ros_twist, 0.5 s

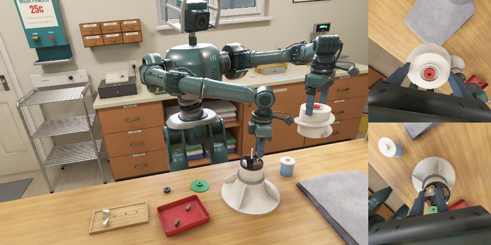R 531 50 1025, -1 -1 -100, 91 -41 -1, 25. L 561 246 1170, 0 1 -100, 37 -93 -1, 93. Base. Camera 1155 -410 1508, -87 26 -43, 32 95 -7

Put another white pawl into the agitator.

right_twist: {linear: {x: 0.000, y: -0.001, z: -0.035}, angular: {x: 0.00, y: 0.00, z: -0.02}}
right_gripper: {position: 0.022}
left_twist: {linear: {x: 0.000, y: 0.000, z: 0.000}, angular: {x: 0.00, y: 0.00, z: 0.00}}
left_gripper: {position: 0.085}
cmd_vel: {linear: {x: 0.000, y: 0.000}, angular: {z: 0.000}}
